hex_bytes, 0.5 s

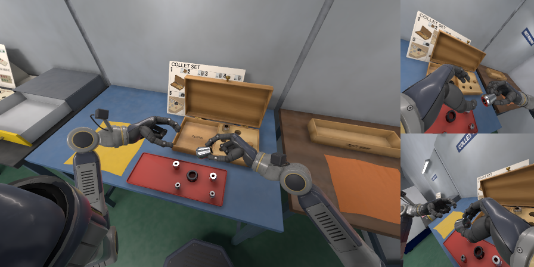R 34 402 279, -93 36 1, -7 -22 97, 24, tips 14 27 124, 24 65 125, 5 67 125, -10 43 56, -22 42 50. L -89 382 323, 91 36 -20, -21 -2 -98, 55, tips 15 -12 124, 24 -81 125, 6 -82 125, -10 -40 66, -22 -39 60. Base. Head 14 49. Camera 646, 0 75 66, 100 0 0

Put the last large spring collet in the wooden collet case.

8447FA50958DAFBA6DE778008008008008008008008008008008008008008008009AB80FB1B7BDB468436E2800800800800800800800800800800800800800800800800800800800800
